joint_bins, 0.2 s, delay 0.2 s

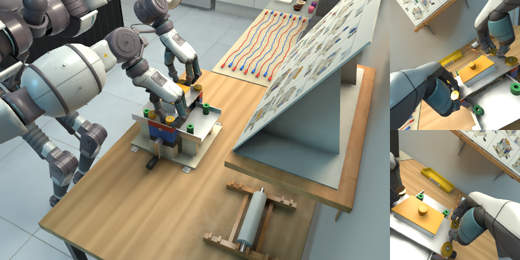R joints 130 46 -81 119 63 -86 71, 727 -98 973, 0 2 -100, 100 2 0, 24, tips 22 38 152, 33 84 155, 9 82 153. L joints 150 47 -103 127 70 -78 82, 666 92 973, -1 1 -100, -100 1 1, 22, tips 21 -37 152, 34 -81 154, 8 -78 153. Torso joints 285. Base. Camera 1121 -716 1607, -32 65 -68, 89 45 1

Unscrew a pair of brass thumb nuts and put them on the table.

130 123 126 125 130 113 151 41 128 129 127 128 129 128 128 127 128 126 131 130 126 136 137 103 36 129 123 126 128 129 127 128 130 127 128 128 128 128
